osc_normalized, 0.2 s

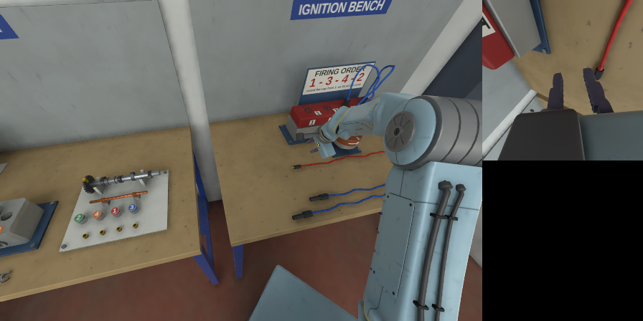R 611 308 98, 26 42 -87, -48 -72 -49, 29. Base. Camera 4 228 631, 54 36 -76, 56 -83 0

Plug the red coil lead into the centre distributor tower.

[-0.087, 0.034, -0.042, 0.009, 0.353, 0.017, 0.19, 0.000, 0.000, 0.000]
